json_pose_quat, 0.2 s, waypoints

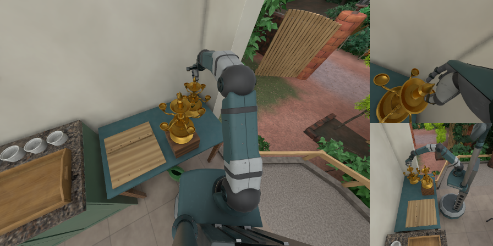R 754 142 352, 0 1 -100, 99 17 0, 16, tips 6 25 124, 24 68 126, 7 45 70. Base. Head 3 56. Camera 11 177 895, 56 3 -83, 5 -100 0
{"arm": {"position": [0.754, 0.142, 0.352], "rotation": [0.002, -0.645, -0.764, -0.004], "gripper": 0.016, "thumb": [0.006, 0.025, 0.124], "index": [0.024, 0.068, 0.126], "middle": [0.007, 0.045, 0.070]}, "base": [0.000, 0.000, 0.000], "head": [0.052, 0.979]}

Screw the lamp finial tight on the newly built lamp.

{"arm": {"rotation": [0.004, -0.645, -0.764, -0.005], "gripper": 0.007, "thumb": [-0.003, 0.031, 0.124], "index": [0.032, 0.062, 0.125], "middle": [0.007, 0.044, 0.069]}, "head": [0.062, 0.979]}
